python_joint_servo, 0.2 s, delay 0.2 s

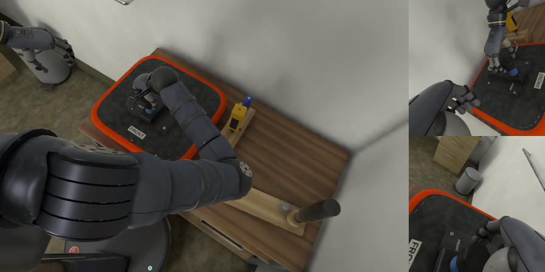R joints 25 40 -46 109 50 -60 -8, 462 -120 170, 0 -1 -100, 58 81 -1, 55, tips 15 12 124, 24 81 125, 6 81 125, -10 40 63, -21 39 57. L joints 20 39 -23 125 60 -77 -11, 440 131 300, 6 -9 -99, -54 84 -10, 61, tips 15 -9 125, 21 -85 126, 4 -85 125, -12 -86 122, -27 -88 109. Torso joints 839. Base. Camera 22 -361 902, 43 3 -90, 19 -98 6
right.servo_j([0.429, 0.699, -0.796, 1.903, 0.870, -1.048, -0.146])
right.gripper.move(0.055)
right.move_thumb(0.015, 0.012, 0.124)
right.move_index(0.024, 0.081, 0.125)
right.move_middle(0.006, 0.081, 0.125)
right.move_ring(-0.010, 0.040, 0.063)
right.move_little(-0.021, 0.039, 0.057)
left.servo_j([0.358, 0.684, -0.406, 2.185, 1.048, -1.346, -0.195])
left.gripper.move(0.061)
left.move_thumb(0.015, -0.009, 0.125)
left.move_index(0.021, -0.085, 0.126)
left.move_middle(0.004, -0.085, 0.125)
left.move_ring(-0.012, -0.086, 0.122)
left.move_little(-0.027, -0.088, 0.109)
torso.move(0.839)
base.move(0.000, 0.000, 0.000)

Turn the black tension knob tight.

right.servo_j([0.704, 0.630, -0.947, 1.559, 1.496, -1.305, -1.182])
right.move_ring(-0.010, 0.040, 0.066)
right.move_little(-0.021, 0.039, 0.059)
left.move_index(0.021, -0.086, 0.126)
base.move(0.000, 0.000, -0.001)
